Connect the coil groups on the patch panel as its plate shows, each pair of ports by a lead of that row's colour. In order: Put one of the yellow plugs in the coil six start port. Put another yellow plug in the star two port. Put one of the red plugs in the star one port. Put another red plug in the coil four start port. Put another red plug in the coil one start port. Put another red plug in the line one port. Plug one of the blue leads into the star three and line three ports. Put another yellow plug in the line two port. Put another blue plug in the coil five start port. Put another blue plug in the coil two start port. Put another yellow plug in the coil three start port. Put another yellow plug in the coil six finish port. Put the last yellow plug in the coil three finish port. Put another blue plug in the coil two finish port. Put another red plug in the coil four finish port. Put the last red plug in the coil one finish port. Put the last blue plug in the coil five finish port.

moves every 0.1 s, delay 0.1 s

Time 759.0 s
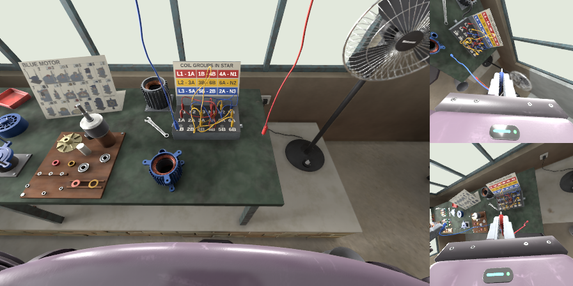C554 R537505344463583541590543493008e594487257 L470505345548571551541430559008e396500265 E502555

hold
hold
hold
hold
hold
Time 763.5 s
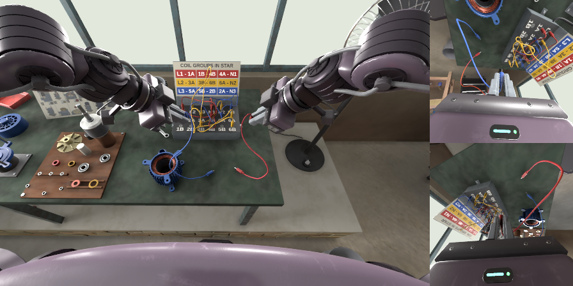C554 R527593337458584534470522407007e619526274 L482590335550581532471480594008e382532275 E502555

R468520535495510505500e466504539 L487541526494493498500
R469518537495509505500e464507537 L491538530494494498500
R469518537495509504500 L495536533495494498500
R471523535496509504500 L498534535495494498500
R474527531496509504500 L501532535496495498500
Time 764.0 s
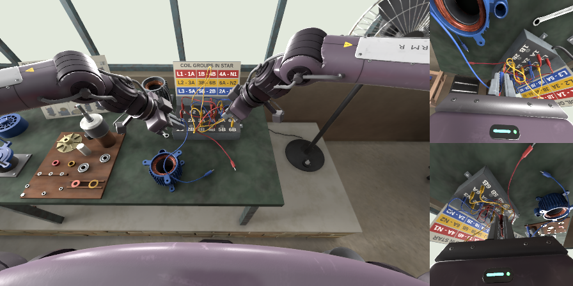C554 R509606356457584532451508413007e601529294 L475612349550582528460493591008e385539282 E502555

R482530524497508504500 L506527533497496499500
R488530516498506503500e480519514 L509521529498497499500
R496523507 L509512520499498499500
R500514502500501500500 L507505512
R501506499 L504501505
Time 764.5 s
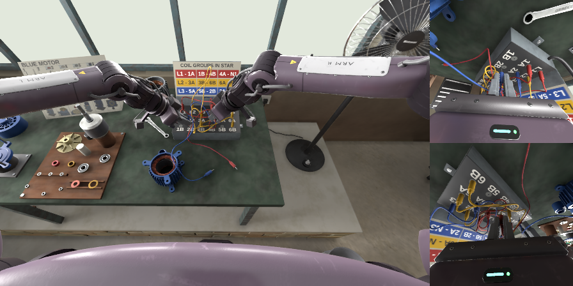C554 R500622367457584533440500420008e589538303 L478627366550582526454500589008e395544293 E502555

hold
hold
hold
hold
hold
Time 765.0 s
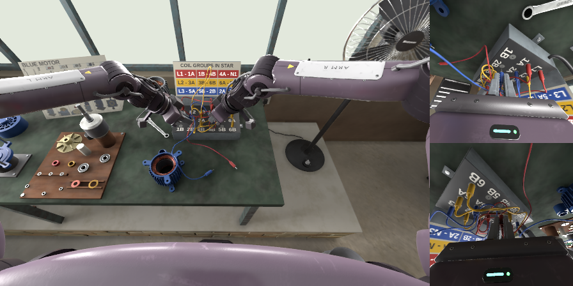C554 R500624367457584533440500420008e589539304 L479627368550582527453500588008e396545295 E502555

R500498500 L500499499
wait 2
R501499499
hold
R501500499500501501500
R501504499 L500500499
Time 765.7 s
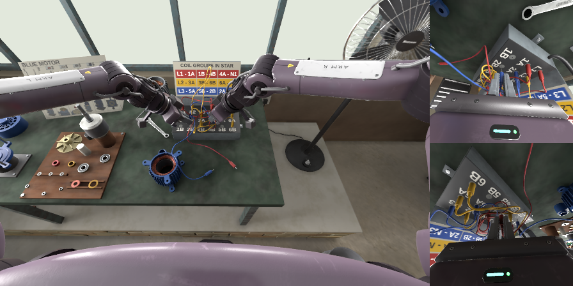C554 R500624368457584533440500420008e588539304 L478627368550582527453500588008e396545295 E502555

R501509498500500501500 L500502499
R501511499 L500504499
R501511499 L501505499
R501510498 L500506498
R502508498 L499506498e504501503
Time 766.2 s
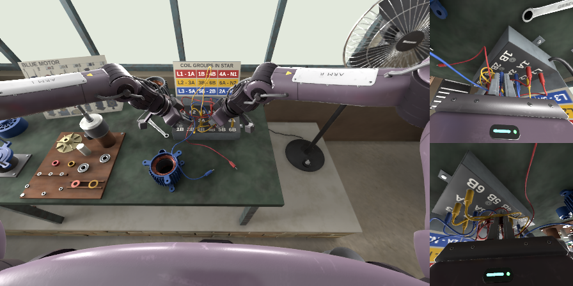C554 R500629367456584533440499420008e589542304 L478629368550582527453500588008e396545295 E502555

R502505498 L499504498
L499502498499500501500
hold
hold
L498506498499500502500
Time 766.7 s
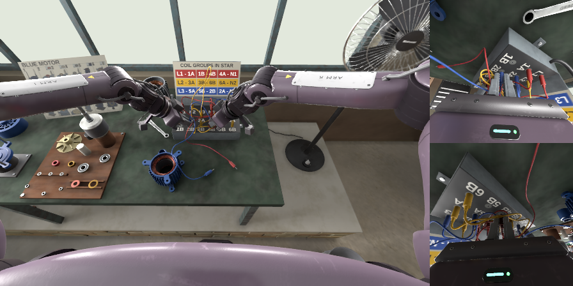C554 R500630367455583533440500420008e589544304 L478630368551582527453500588008e397545296 E502555

L497511498498500504500
L494517496497499505500
L492521495497499506500
L491523494
L491523494496499506500
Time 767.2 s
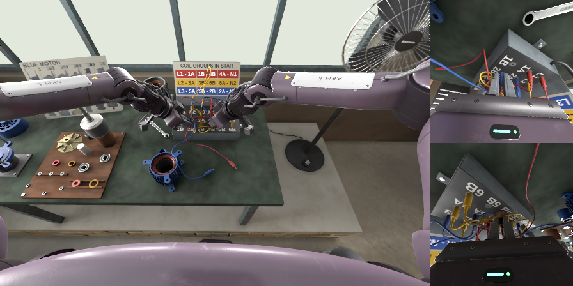C554 R500631368455583534439500420008e588544305 L478632369549583527454499589008e398546298 E502555

hold
hold
L496511497497499504500
L500501499498499501500
L501498499
L501498499500500501500
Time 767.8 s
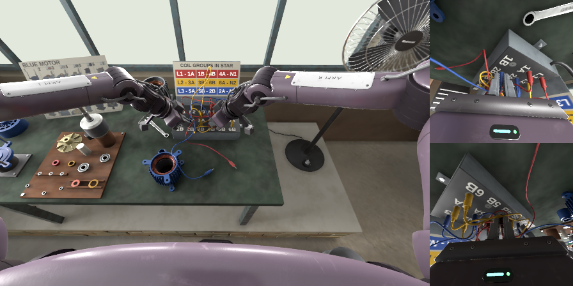C554 R500630368455583533440499420008e588544305 L478632368550583526453500588008e397546297 E502555

hold
hold
hold
L500498499500500500512
hold
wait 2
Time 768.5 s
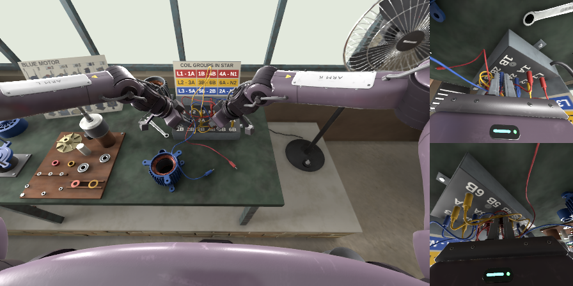C554 R500630367456583533440500420008e589544304 L479632368549583526453500588008e398546296 E502555

hold
hold
R502502499499500499500
R502506498498500498500
R504511497497500496500
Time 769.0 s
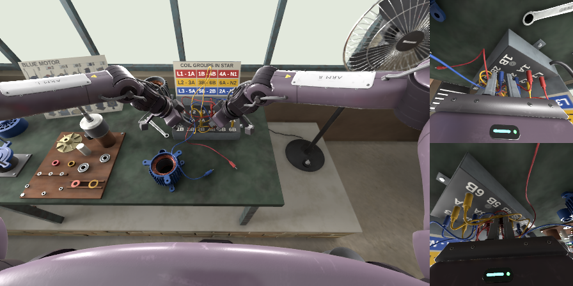C554 R500631368456583533440499420008e589544304 L478631368549583526453500588020e398546297 E502555

R506519495497500495500e488503505
R508523493496500495500
R509524493
hold
hold
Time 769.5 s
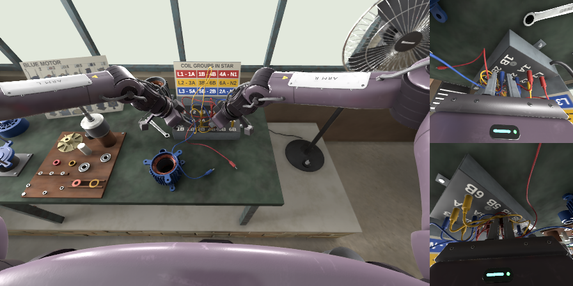C554 R501632369456584533440500420008e588544306 L479632369549583526453500588020e398546298 E502555

hold
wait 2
L501500501
L502500502
hold
hold
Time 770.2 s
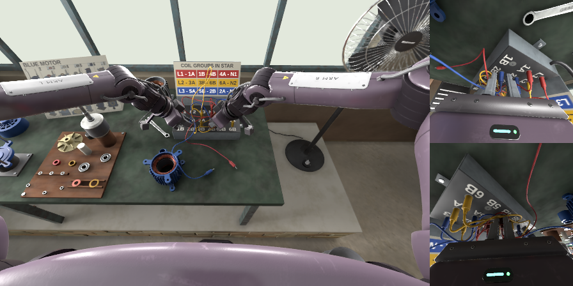C554 R501632369456584533440500420008e588544306 L479632369549583526453500588020e399546298 E502555

hold
R505512496497501496500
R501501499498501498500
R501499499
R501499499500500499500
R501499499
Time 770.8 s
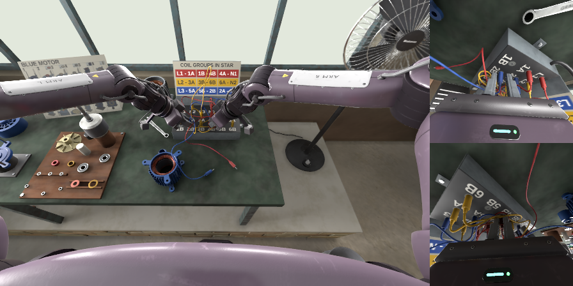C554 R500631367457585532439499420008e587543305 L479632368549583526453500588020e398546297 E502555

hold
R501499499500500500510 L499498498
L494489496e496493496
R502497499 L489477493e491488491
R505488495 L484462490e485484484
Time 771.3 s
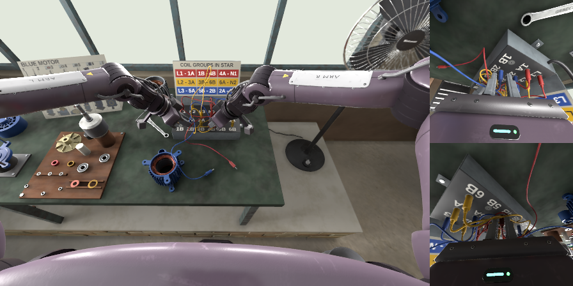C554 R500631367457584532440499420018e587543305 L477628367549583526453500588020e397544295 E502555

R510477491 L483452486498499500500e485482482
R516464488 L496455477488492499500e495483491
R520454486 L514464469476484498500e506486504
R530456486501497500500 L526477466469479498500e518489516
R540463487503493500500 L532488467466476500500e524492522
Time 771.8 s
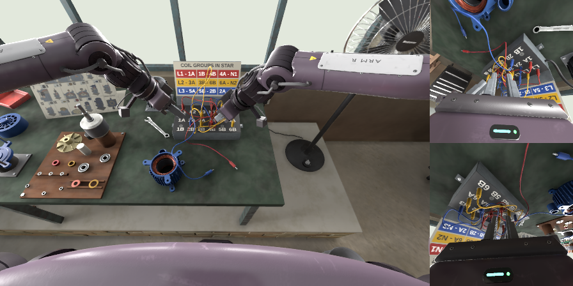C554 R508614362457584533440500420018e596536300 L476607356548587514440521577020e392536289 E502555

R547472487505490500500e539490466 L536497470466475502500
R551479486506488500500e538496463 L538503473466475504500
R552482486506488500500e535500461 L540508477466475507500
R553483487506488500500 L541513481467475509500
R553483487507488500500 L542517484468476510500
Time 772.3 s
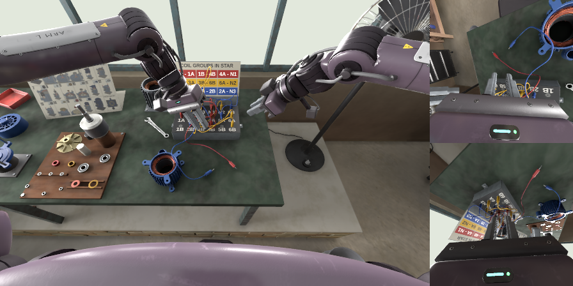C554 R534601355451581532457509410018e617531280 L495608342543588479413546517020e408535303 E502555

R553483487507488500500 L540521485469477512500
R552482487507489500500 L536529486471479514500
R551482487507489500500 L529537488473480514500
R549483488507489500500 L520544490478483513500
R544485489506490500500 L511546493482487511500
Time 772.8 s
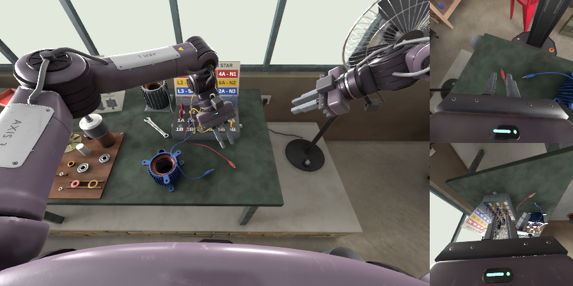C554 R563591349443576531477522405018e629537257 L514624335537577448410516460020e438547315 E502555

R532488491505493499500 L505535496488492507500e545519497
R520492494503496499500e501500494 L502522498494495504500
R509495497e500496499 L499510499
hold
R498500499500500500500
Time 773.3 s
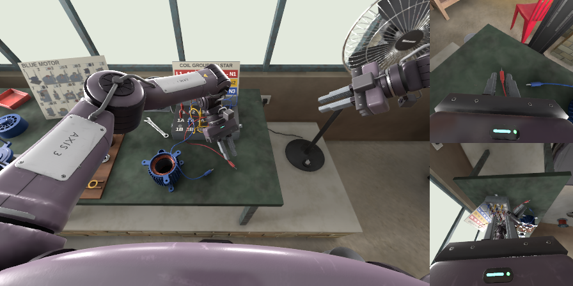C554 R576587345440574531486528405018e632540249 L517638334536572440414500449020e456557314 E502555

hold
hold
hold
L497499497
R498499499 L496498496
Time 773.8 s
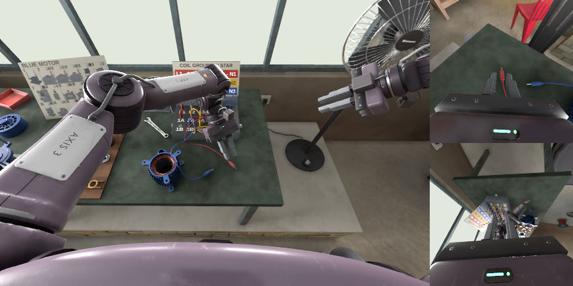C554 R576587345440574531486528405018e632540248 L517638334536572440414500449020e456557314 E502555

hold
R498499499
hold
hold
L500504495
L502509492500500501500
